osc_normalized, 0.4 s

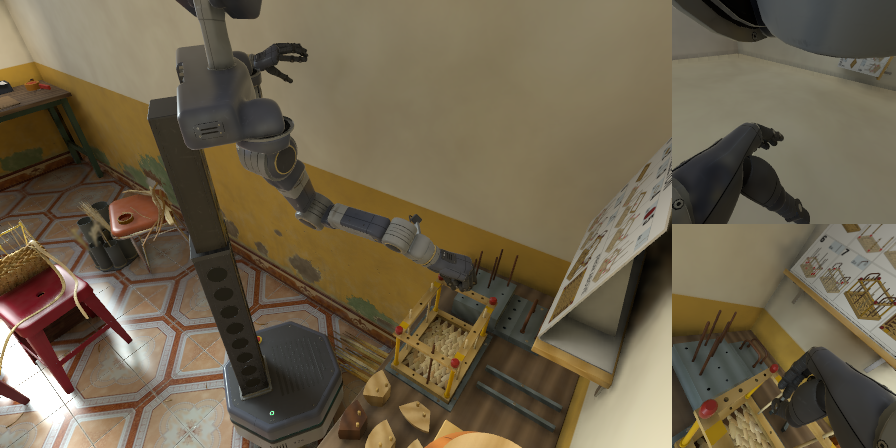R 490 -430 222, 26 -10 -96, 83 -49 27, 10, tips 15 30 125, 16 60 126, 4 50 122, -10 40 66, -21 39 59. L 280 317 601, 89 -2 -45, -35 58 -73, 96, tips 15 12 123, 21 -106 124, 4 -106 125, -13 -107 122, -28 -104 102. Base. Camera -6 -992 980, 23 76 -62, 95 -32 -5

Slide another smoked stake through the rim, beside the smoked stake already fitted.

[0.427, 0.352, 0.007, -0.002, 0.012, 0.234, 0.80, 0.000, 0.000, 0.000, 0.000, 0.000, 0.000, 0.000, 0.000, 0.000, 0.000, 0.000, 0.000, 0.000, 0.000, 0.000, 0.000, 0.000, 0.000, 0.000, 0.000, 0.000, -1.00, 0.000, 0.000, 0.000, 0.000, 0.000, 0.000, 0.000, 0.000, 0.000, 0.000, 0.000, 0.000, 0.000, 0.000, 0.000, 0.000, 0.000, 0.000]
